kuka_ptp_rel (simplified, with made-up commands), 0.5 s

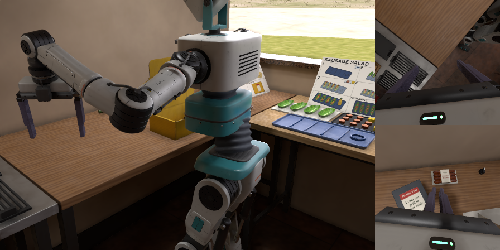R joints 101 70 -105 89 -112 66 52, 582 -515 142, 46 -27 -85, -45 -89 4, 12. L joints 118 107 -92 106 -83 109 -51, 286 535 202, 11 -14 -98, -79 -61 0, 128. Torso joints 386. Base. Camera -488 1051 550, 50 -79 -36, -84 -54 0

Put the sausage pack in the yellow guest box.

R: PTP_REL {A1 -7.69, A2 -12.74, A3 -1.41, A4 -22.18, A5 -5.77, A6 -14.78, A7 5.97}
L: PTP_REL {A1 0.05, A2 -0.01, A3 0.14, A4 -0.09, A5 0.04, A6 0.17, A7 -0.05}
L: GRIP(128.0)
SET_torso({t1 -1.0})
